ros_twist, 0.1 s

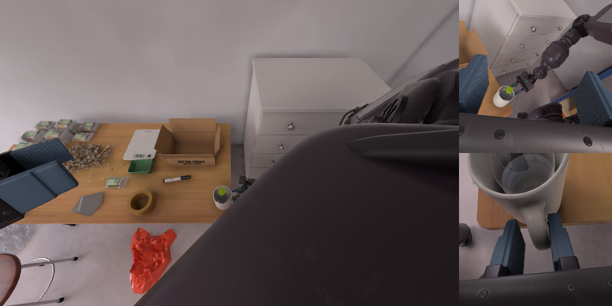R 404 -229 53, 52 60 -61, 76 -65 1, 28. L 524 44 532, -1 -98 -21, -93 -7 36, 94. Camera 275 -50 718, 39 -40 -83, -71 -71 0

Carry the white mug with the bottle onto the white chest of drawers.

right_twist: {linear: {x: 0.000, y: 0.000, z: 0.000}, angular: {x: 0.00, y: 0.00, z: 0.00}}
right_gripper: {position: 0.000}
left_twist: {linear: {x: 0.000, y: 0.000, z: 0.000}, angular: {x: 0.00, y: 0.00, z: 0.00}}
left_gripper: {position: 0.094}
